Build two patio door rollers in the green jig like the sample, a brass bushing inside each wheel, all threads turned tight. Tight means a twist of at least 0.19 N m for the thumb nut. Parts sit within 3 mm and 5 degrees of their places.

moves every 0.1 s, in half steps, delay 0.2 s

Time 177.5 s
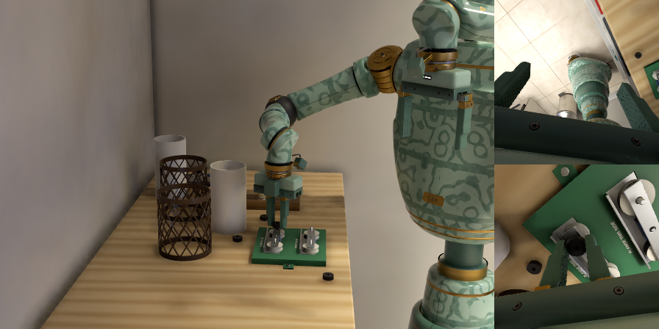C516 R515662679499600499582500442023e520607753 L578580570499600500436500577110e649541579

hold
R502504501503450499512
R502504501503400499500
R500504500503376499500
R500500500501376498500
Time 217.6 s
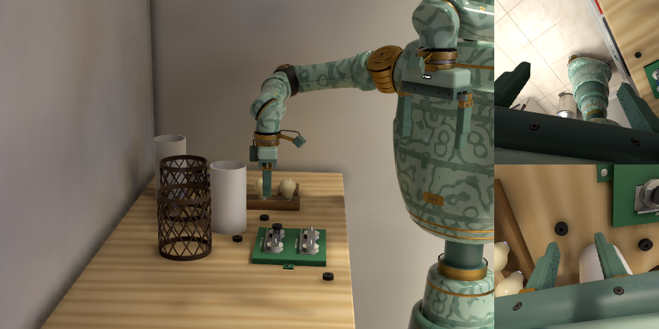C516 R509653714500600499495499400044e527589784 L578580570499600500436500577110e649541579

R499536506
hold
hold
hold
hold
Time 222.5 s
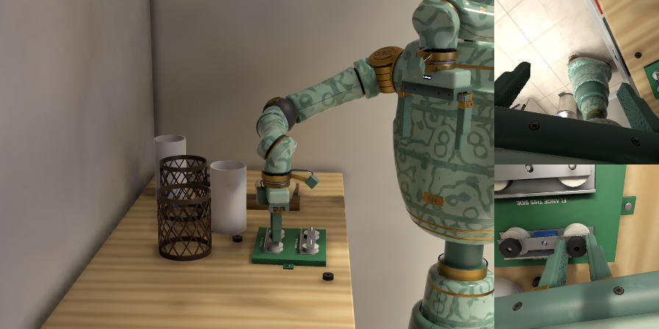C516 R514662658500600500494500400024e518604731 L578580570499600500436500577110e649541579

R502504501500578500500
R502502501500572500500e500500500
R502502501500546500500
hold
hold
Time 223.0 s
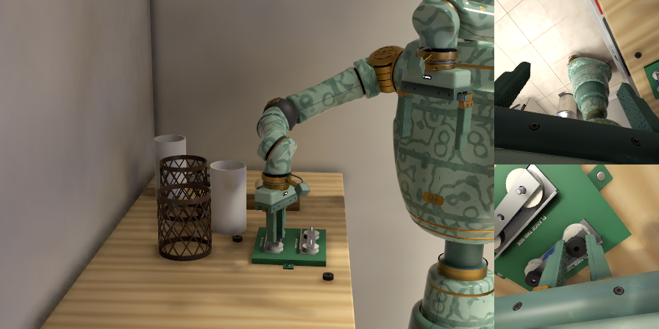C516 R514662658500600499437499422024e518604731 L578580570499600500436500577110e649541579

hold
R502502501500452500510
R502502501500404500500
R500502500500380500500
R499500502500378500500
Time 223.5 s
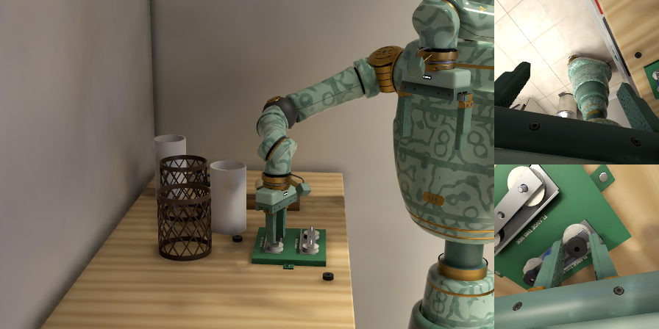C516 R514663658500600499464499407034e517602731 L578580570499600500436500577110e649541579

R499500502500380500500
R500498500500380500500
R500498500500380500500
R500498500500380500500
R502498501500380500500
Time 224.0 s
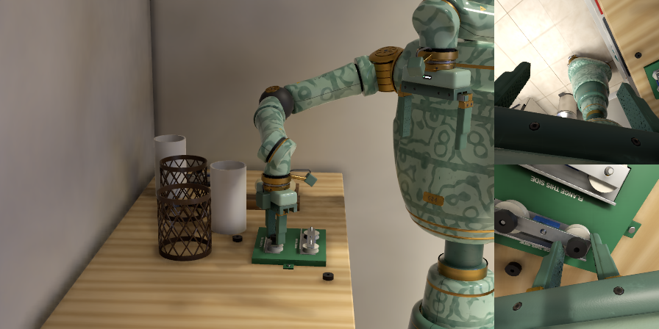C516 R514663658500600500566500425034e515595730 L578580570499600500436500577110e649541579

R502498501500380500500
R500498500500378500500
R500500500500380500500
R500500500500380500500
R502498501500380500500
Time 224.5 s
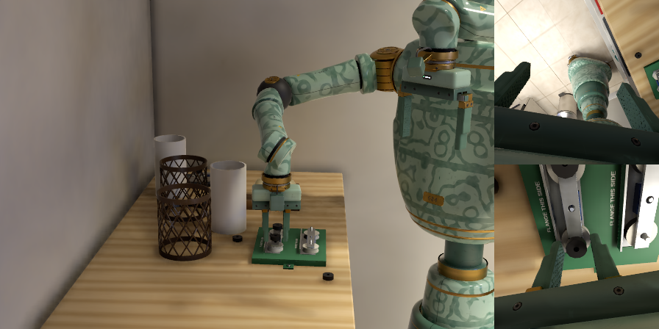C516 R514663658500600500597500524034e514589728 L578580570499600500436500577110e649541579

R500498500500380500500
R500498500500378500500
R500498500500378500500
R501498503500380500500
R501500503501380498500
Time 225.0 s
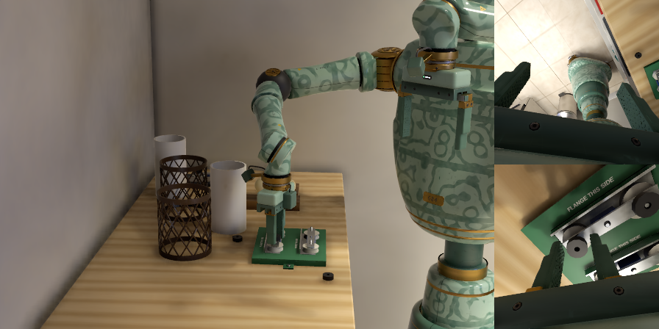C516 R514663658500600499514501599034e514583727 L578580570499600500436500577110e649541579

R500498500500380500500
R500498500502380501500
R500498500500388500500
R502500501500428500500
R500500500500472500500
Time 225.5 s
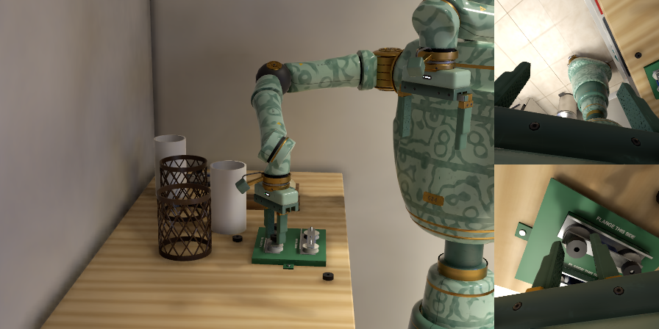C516 R514663658500600499423501563034e514579725 L578580570499600500436500577110e649541579

hold
R502498501500500500500
hold
hold
R499500502500550500484
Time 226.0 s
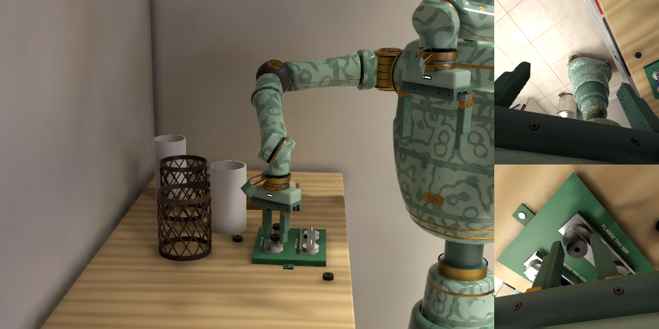C516 R514663658500600500419500559034e514578725 L578580570499600500436500577110e649541579

R499502502500600500500
R499502502500622500500e500524511
R502502501500624500500
R502502501500626500500
R502502501500624500493
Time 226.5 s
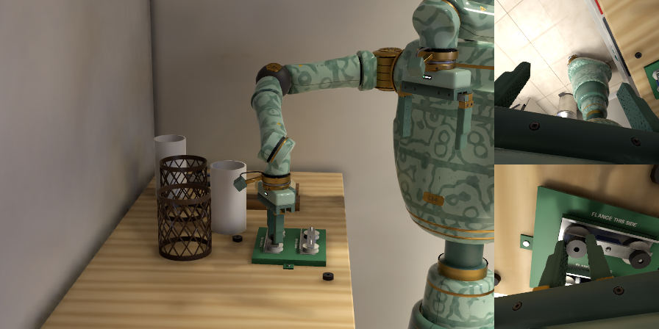C516 R514663658500600500495501600024e514582726 L578580570499600500436500577110e649541579

R502502501500624500504
R502502501500624500500
R502502501500626500500
R502502501500626500500
R502504501500624500500
